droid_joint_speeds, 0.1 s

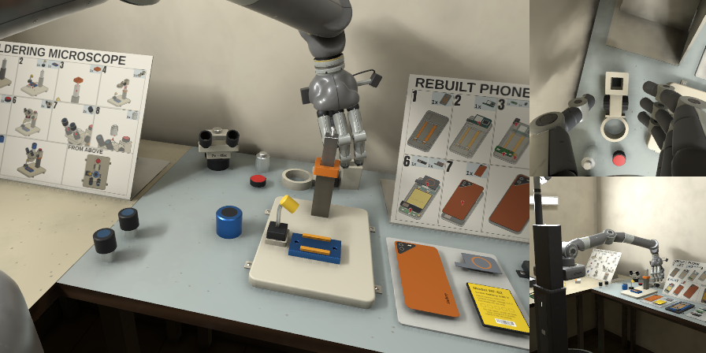R joints -2 75 -52 48 20 75 115, 787 -285 92, 5 -25 -97, -98 -21 0, 78, tips 0 -52 176, 30 50 178, 0 50 178, -30 50 178. Torso joints 761. Base. Camera 33 -235 407, 87 13 -47, 18 -98 5

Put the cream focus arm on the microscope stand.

[0.10, 0.17, 0.04, -0.16, 0.05, -0.06, 0.06, 0.55, 0.000, 0.027, 0.000, 0.000, -0.027, 0.000, 0.000, -0.027, 0.000, 0.000, -0.027, 0.000, 0.001, 0.000, 0.000, 0.00]
